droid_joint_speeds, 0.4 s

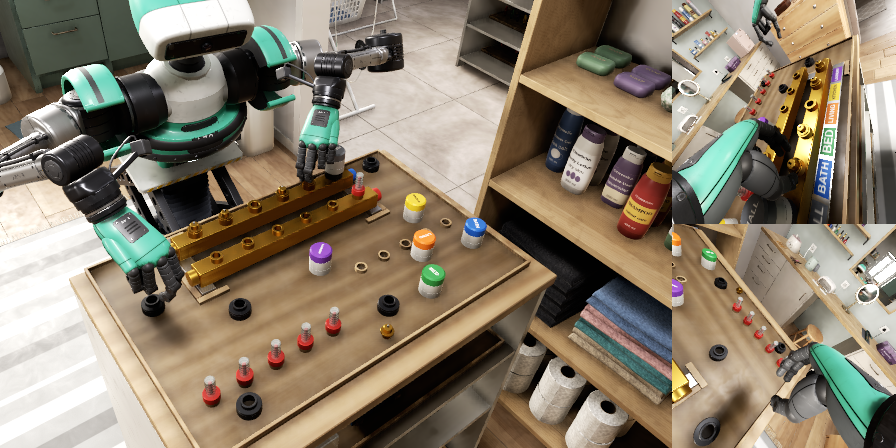R joints 111 67 -66 97 89 -82 11, 581 -299 1022, 0 0 -100, 94 35 0, 28, tips 15 25 124, 24 68 125, 6 68 126, -10 40 66, -21 39 59. L joints 106 76 -65 141 97 -66 20, 398 119 960, 4 -6 -100, -65 75 -7, 32, tips 15 -23 124, 24 -71 125, 7 -70 125, -10 -40 65, -21 -40 59. Torso joints 131. Base. Camera 1216 -487 1707, -57 49 -66, 60 80 6

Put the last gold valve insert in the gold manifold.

[0.00, 0.00, 0.00, 0.00, 0.00, 0.00, 0.00, 0.72, 0.000, 0.000, 0.000, 0.000, 0.000, 0.000, 0.000, 0.000, 0.000, 0.000, 0.000, 0.000, 0.000, 0.000, 0.000, 0.06, -0.60, -0.13, -0.63, -0.36, -0.16, 0.20, 0.64, 0.000, 0.000, 0.000, 0.000, 0.000, 0.000, 0.000, 0.000, 0.000, 0.000, 0.000, 0.000, 0.000, 0.000, 0.000, 0.000, 0.000, 0.000, 0.000]
